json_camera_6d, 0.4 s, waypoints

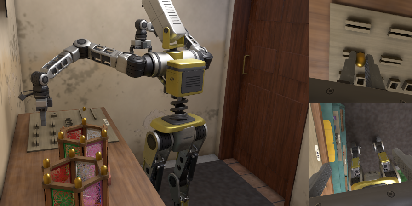R -82 -255 1812, -3 95 30, 83 -14 54, 110. L -518 89 1413, -3 95 31, -28 -30 91, 17. Base. Camera 633, 3 -95 -30
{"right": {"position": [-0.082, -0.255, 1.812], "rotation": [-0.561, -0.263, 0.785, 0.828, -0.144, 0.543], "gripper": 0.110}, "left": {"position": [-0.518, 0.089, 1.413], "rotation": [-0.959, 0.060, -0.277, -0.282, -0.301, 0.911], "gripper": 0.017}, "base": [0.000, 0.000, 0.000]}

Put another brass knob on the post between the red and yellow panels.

{"right": {"position": [-0.082, -0.255, 1.812], "rotation": [-0.561, -0.264, 0.785, 0.828, -0.144, 0.543], "gripper": 0.110}, "left": {"position": [-0.442, 0.071, 1.283], "rotation": [-0.959, 0.060, -0.276, -0.281, -0.301, 0.911], "gripper": 0.000}, "base": [0.000, 0.000, 0.000]}
